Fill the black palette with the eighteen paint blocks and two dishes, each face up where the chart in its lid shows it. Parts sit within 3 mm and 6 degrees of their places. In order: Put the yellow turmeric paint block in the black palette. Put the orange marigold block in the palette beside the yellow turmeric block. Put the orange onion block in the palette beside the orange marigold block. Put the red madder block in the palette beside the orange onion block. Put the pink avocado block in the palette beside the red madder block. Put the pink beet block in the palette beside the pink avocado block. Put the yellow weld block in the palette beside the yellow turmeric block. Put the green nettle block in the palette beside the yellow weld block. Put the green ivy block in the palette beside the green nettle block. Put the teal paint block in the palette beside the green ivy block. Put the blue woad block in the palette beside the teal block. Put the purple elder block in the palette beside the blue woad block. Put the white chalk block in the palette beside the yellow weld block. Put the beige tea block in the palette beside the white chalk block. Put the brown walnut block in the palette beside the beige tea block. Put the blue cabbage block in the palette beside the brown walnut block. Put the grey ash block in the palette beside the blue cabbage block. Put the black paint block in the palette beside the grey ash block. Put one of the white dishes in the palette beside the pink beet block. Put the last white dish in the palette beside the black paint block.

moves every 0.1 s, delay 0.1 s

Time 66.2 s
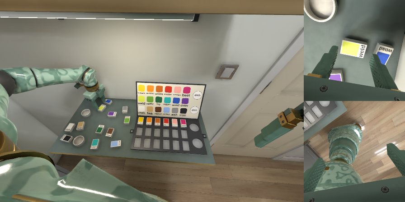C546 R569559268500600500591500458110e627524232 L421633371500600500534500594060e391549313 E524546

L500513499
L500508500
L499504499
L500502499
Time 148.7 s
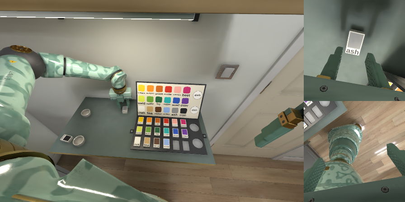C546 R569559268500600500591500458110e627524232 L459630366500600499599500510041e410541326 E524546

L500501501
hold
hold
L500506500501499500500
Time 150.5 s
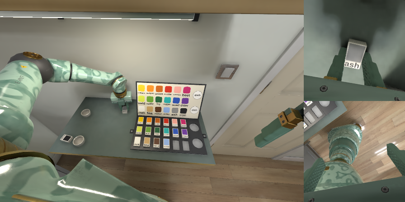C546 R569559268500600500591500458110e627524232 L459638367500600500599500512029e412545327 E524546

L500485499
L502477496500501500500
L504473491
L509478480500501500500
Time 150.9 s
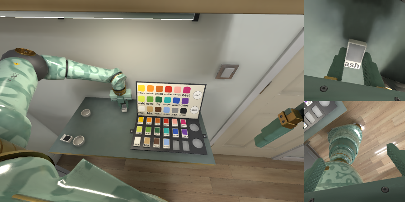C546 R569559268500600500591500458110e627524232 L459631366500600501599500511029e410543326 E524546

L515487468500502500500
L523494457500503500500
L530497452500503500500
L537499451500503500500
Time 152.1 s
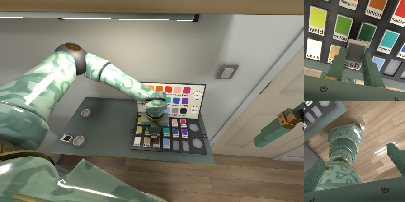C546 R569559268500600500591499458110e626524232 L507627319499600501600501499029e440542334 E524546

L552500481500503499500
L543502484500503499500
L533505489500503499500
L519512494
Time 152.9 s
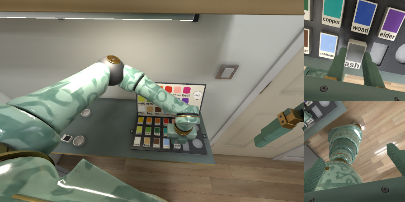C546 R569559268500600500591500458110e627524232 L531634310500600501600500493029e468549330 E524546

hold
hold
hold
L500501499
L500503499
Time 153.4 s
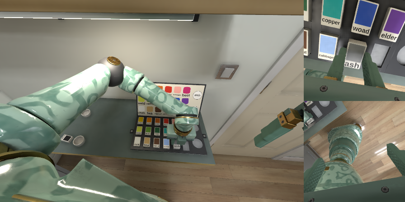C546 R569559268500600500591500458110e627525232 L530635310500600501600500493029e468550330 E524546

L500504499
L500505499
L499505499
L499504500
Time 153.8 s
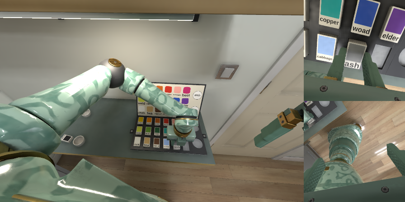C546 R569559268500600500591500458110e627525232 L530637310500600501600500493029e468551330 E524546

hold
hold
L500500500500500500510
L500500500500500500507
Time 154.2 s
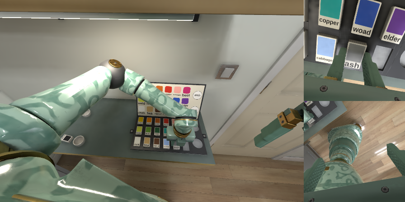C546 R569559268500600500591500458110e627525232 L530638310500600501600500493029e468552330 E524546

hold
hold
L500499499
L500493499
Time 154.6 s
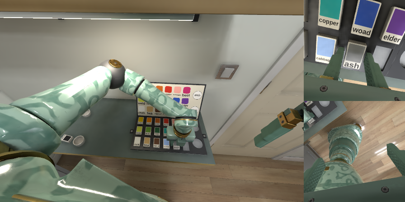C546 R569559268500600500591500458110e627525232 L530638310500600501600500493036e468552330 E524546

L498485500500499500500
L491478501500497500500
L482475501500493500505
L467480501500489500500
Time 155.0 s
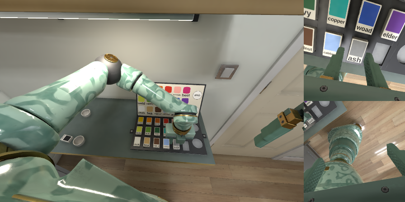C546 R569559268500600500591500458110e626525232 L528631310500600501600500496037e466549331 E524546

L452489502499485501500
L441496503499483501500
L435499503500482500500
L433499503500481500500
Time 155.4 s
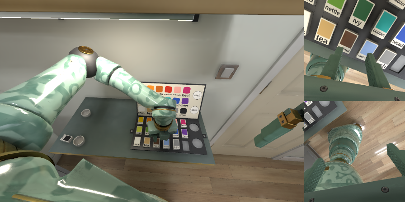C546 R569559268500600500591500458110e627525232 L507627311500600501598500518041e448544334 E524546

L433499503499481501500
L433500503499482501500
L432500504500482501500
L431500504500482501500
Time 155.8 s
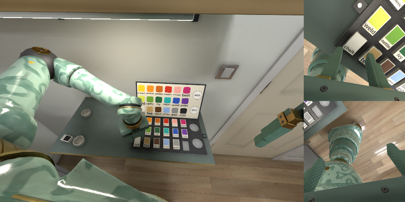C546 R569559268500600500591500458110e627525232 L479627313500600500590500544041e418543330 E524546

L432500504500482501500
L433500503500481501500
L433500504500481501500
L432501504500482501500
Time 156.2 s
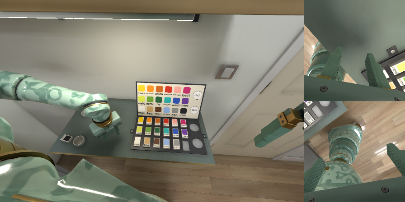C546 R569559268500600500591500458110e627525232 L451627315500600500575500566041e388543310 E524546

L431501505500482501500
L432500505501482502500
L431500504500482502500
L431501504500482502500
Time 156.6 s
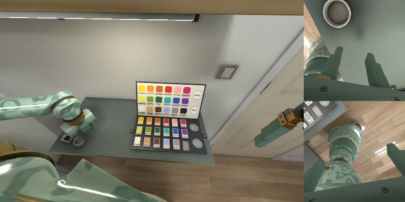C546 R569559268500600500591500458110e627525232 L423627318500600500555500584041e370545279 E524546

L434503504500482501500
L442508504500483501500e498501473
L454513503500485501500e499504483
L471513502500490501500
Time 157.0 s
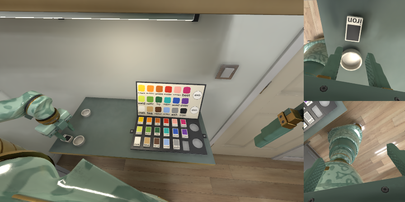C546 R569559268500600500591500458110e627524232 L397629319501600500532500595041e367545261 E524546

L484510501500495501500
L494505500
hold
hold
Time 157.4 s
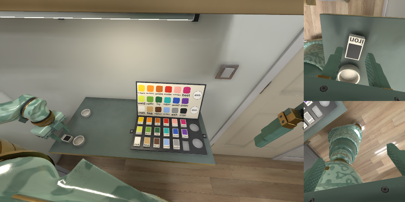C546 R569559268500600500591500458110e627524232 L391632320500600500525500597041e366546259 E524546

hold
L499507500
L499513500500499500500
L499515500
L499514500
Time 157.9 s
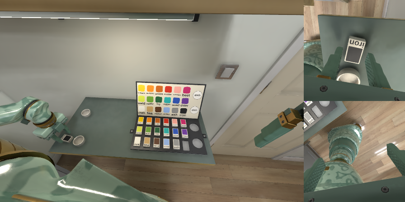C546 R569559268500600500591500458110e627524232 L391636320500600500524500597041e367546261 E524546

L500509499
L500504499
hold
L500500500
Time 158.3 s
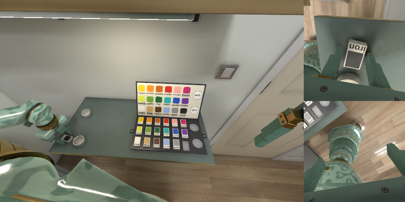C546 R569559268500600500591500458110e627524232 L391640320500600500524500597041e367547262 E524546

L500500500500500500460
hold
hold
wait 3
L500493500e500503494
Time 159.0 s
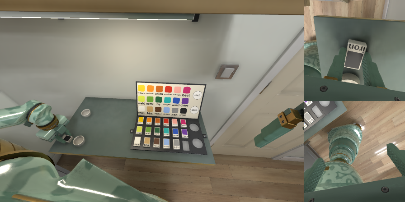C546 R569559268500600500591500458110e627524232 L391640320500600500524500597029e367547263 E524546

L501485500e499500491
L504476500500498500500e499497491
L510472499500496500500
L522476498500491500500
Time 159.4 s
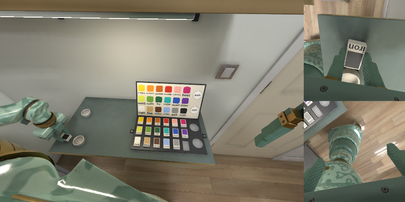C546 R569559268500600500591500458110e627524232 L391634320500600500523500597029e367546259 E524546

L536484498500486500500
L550493498500482500500e502505521
L559497497500480500500e504503536
L563499496500480499500e507495549
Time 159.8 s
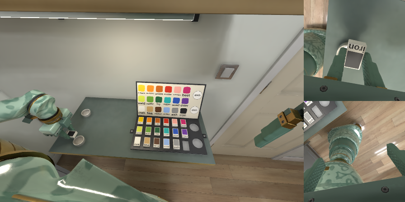C546 R569559268500600500591499458110e627524232 L405627319499600500505500600029e367546263 E524546

L564500495500480499500e513493558
L564500495500480499500e520496564
L563499496500480499500
L563500495499480499500
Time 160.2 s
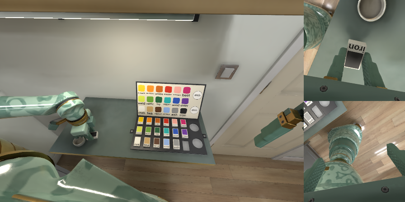C546 R569559268500600500591499458110e627524232 L432627317499600500475499597029e373544287 E524546

L564500496500480499500
L565500496500480499500
L565500495500480499500
L564501495500480499500
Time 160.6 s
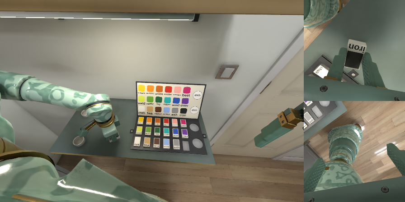C546 R569559268501600500591499458110e627524232 L459627315499600500449499586029e392545314 E524546

L564501496500480499500e563512536
L564500497500480499500e564512528
L565500497500479499500e564512521
L564500496500479499500
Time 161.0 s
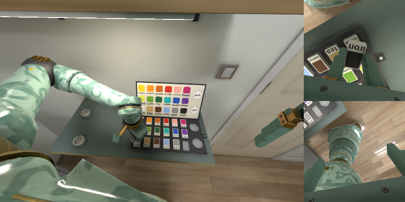C546 R569559268501600500591499458110e627524232 L486626313499600500426499567029e419549330 E524546

L563500496500480499500
L564500496500480499500
L564500497500480499500
L562500497501480499500
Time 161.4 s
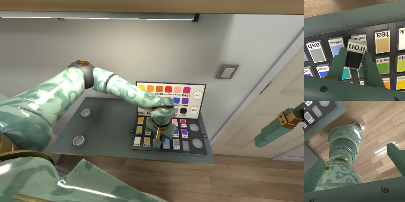C546 R569559268500600500591499458110e627524232 L513627311499600500409500542029e446555333 E524546

L560500497501480499500
L548502498500483499500
L536505499500486499500
L521512500501491499500
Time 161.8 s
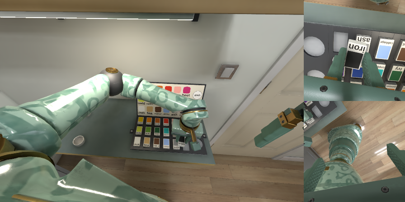C546 R569559268500600500591499458110e626524232 L536627309499600500401499516029e468560329 E524546

L509518500501496499500
L502516501
L500511501
L500505500500500500500
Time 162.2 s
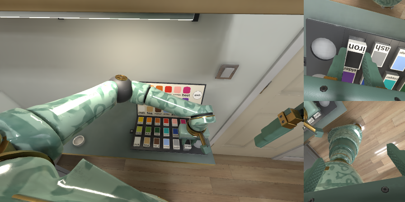C546 R569559268500600500591500458110e626524232 L542633309500600500400500507029e473564325 E524546

hold
hold
hold
L499502500
L499504499499499500500
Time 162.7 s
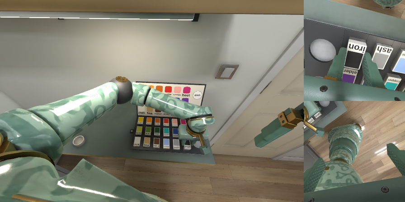C546 R569559268500600500591500458110e626524232 L542634309500600500400500507029e473565325 E524546

L499505499
L499505499
L499505500
L500505500
